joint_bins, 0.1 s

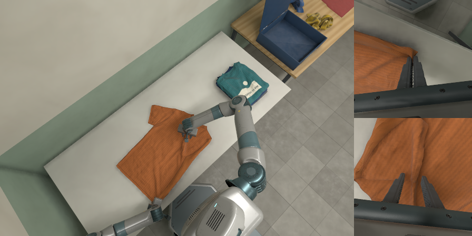R joints 62 47 -105 99 62 -60 -59, 503 -289 852, 0 0 -100, 85 53 0, 44. L joints 53 40 -123 130 15 -78 -37, 311 192 849, 24 0 -97, -48 87 -12, 4. Torso joints 935. Base. Camera 220 53 2425, 26 -23 -94, -67 -74 -1

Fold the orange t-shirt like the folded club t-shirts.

128 128 128 128 128 128 128 87 128 128 128 128 128 128 128 1 128 128 128 128
